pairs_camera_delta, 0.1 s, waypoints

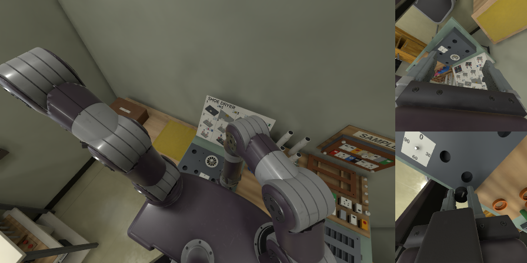R 133 288 809, 1 52 85, 95 -27 16, 27. L -296 61 685, 44 42 79, -14 -84 53, 94. Base. Camera 967, 0 -53 -85

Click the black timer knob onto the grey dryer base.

R: position x=-63 y=-31 z=+25 rotation rx=-0.1 ry=+4.2 rz=+7.7 grip=-10 | L: position x=+0 y=+0 z=+0 rotation rx=-0.1 ry=-0.1 rz=+0.0 | base forward=+0 left=+1 turn_left=+0.0
